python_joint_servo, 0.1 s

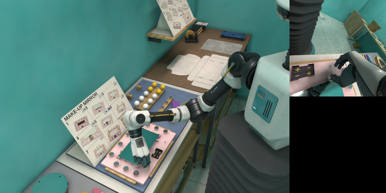R joints 14 22 90 58 -100 -80, 413 -266 72, 1 -2 -100, 3 100 -2, 24, tips 15 28 123, 24 66 125, 6 67 125, -10 40 66, -21 39 59. Torso joints 455. Base. Camera 664 447 1024, -28 -75 -60, -93 37 -3
arm.servo_j([0.251, 0.382, 1.573, 1.015, -1.751, -1.401])
arm.gripper.move(0.024)
arm.move_thumb(0.015, 0.028, 0.123)
arm.move_index(0.024, 0.066, 0.125)
arm.move_middle(0.006, 0.067, 0.125)
arm.move_ring(-0.010, 0.040, 0.066)
arm.move_little(-0.021, 0.039, 0.059)
torso.move(0.455)
base.move(0.000, 0.000, 0.000)

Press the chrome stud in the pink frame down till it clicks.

arm.servo_j([0.241, 0.395, 1.576, 1.049, -1.748, -1.396])
arm.gripper.move(0.026)
arm.move_thumb(0.015, 0.026, 0.125)
arm.move_little(-0.022, 0.039, 0.058)
